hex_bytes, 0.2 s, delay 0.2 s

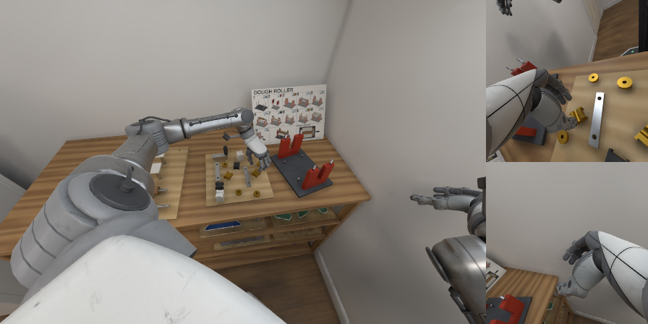R 464 382 240, -11 70 70, 99 1 15, 50, tips 13 18 134, 25 84 135, 6 84 136, -11 84 132. L 59 612 545, 2 100 2, -76 0 65, 37, tips 14 -24 134, 25 -77 135, 7 -78 135, -11 -78 131. Base. Head 36 47. Camera 690, 0 73 68, 100 0 0

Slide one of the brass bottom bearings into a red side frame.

80080080080080080085B8008008008008008008008008008008008007FA7FA8EA800800800A46800800800800800800800800800800800800800800800800800
